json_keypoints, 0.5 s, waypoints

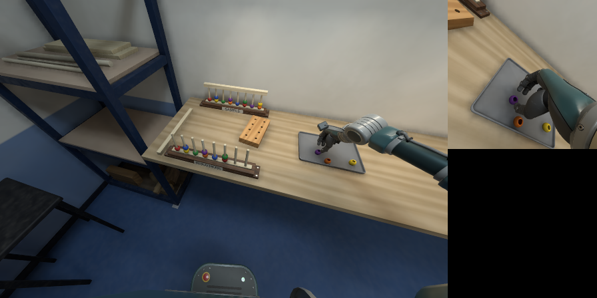R 586 -408 931, 1 0 -100, 97 -23 1, 26, tips 15 26 124, 24 67 125, 6 67 125, -10 40 66, -21 39 59. Base. Camera 131 -1 1422, 65 4 -76, 5 -100 0
{"arm": {"points": [585.6, -407.5, 1051.3, 563.6, -402.6, 931.1, 608.8, -413.5, 931.4], "thumb": [14.7, 25.9, 124.2], "index": [24.1, 67.3, 124.9], "middle": [5.9, 67.4, 125.1], "ring": [-9.6, 40.1, 65.6], "little": [-21.4, 38.8, 59.5]}, "base": [0.0, 0.0, 0.000]}

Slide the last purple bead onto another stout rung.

{"arm": {"points": [583.3, -406.9, 1022.9, 560.9, -402.0, 902.8, 606.7, -412.9, 903.0], "thumb": [14.7, 25.6, 124.2], "index": [24.1, 67.4, 124.9], "middle": [5.9, 67.4, 125.0], "ring": [-9.6, 39.7, 65.4], "little": [-21.3, 39.3, 59.3]}, "base": [0.0, -0.1, 0.000]}
